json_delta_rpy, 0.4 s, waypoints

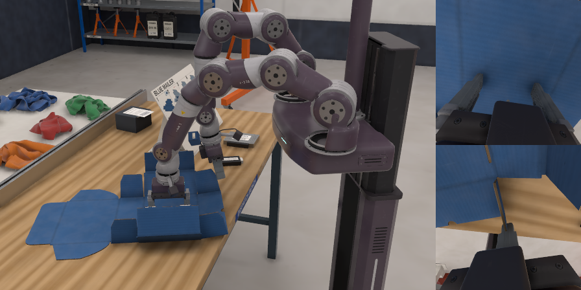R 304 -134 69, -21 1 -98, -3 -100 0, 0. L 476 12 15, 0 0 -100, -100 3 0, 93. Base. Camera 466 1298 821, -10 -91 -41, -99 11 -1

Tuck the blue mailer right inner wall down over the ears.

{"right": {"position": {"x": 37.4, "y": -1.3, "z": 28.9}, "rotation": {"roll": 0.0, "pitch": -0.1, "yaw": 0.0}}, "left": {"position": {"x": -1.5, "y": 0.0, "z": -14.0}, "rotation": {"roll": 0.1, "pitch": 0.3, "yaw": -0.1}}, "base": {"forward": 0.0, "left": -0.1, "turn_left": 0.0}}
